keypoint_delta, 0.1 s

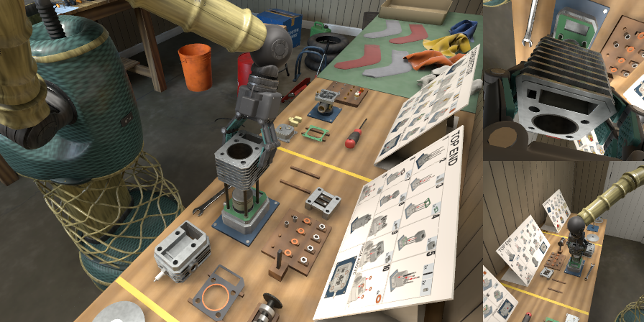R -7 445 527, -24 90 -35, 83 1 -56, 87. Base. Camera 655, -3 66 75, 100 4 0

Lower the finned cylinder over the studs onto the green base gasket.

R500527501511499492489499507 B500500500
